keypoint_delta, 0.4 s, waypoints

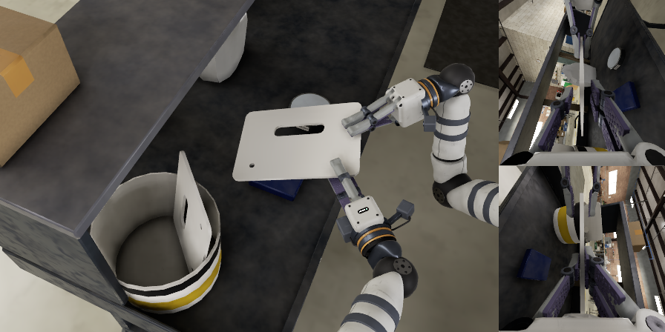R 218 723 601, -90 25 -35, -29 -96 6, 6. L 178 730 494, -25 14 96, 31 95 -5, 30. Camera 962, 0 82 57, 100 -1 0

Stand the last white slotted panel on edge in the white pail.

R501501500497491501501502500 L498501508500500500499500500
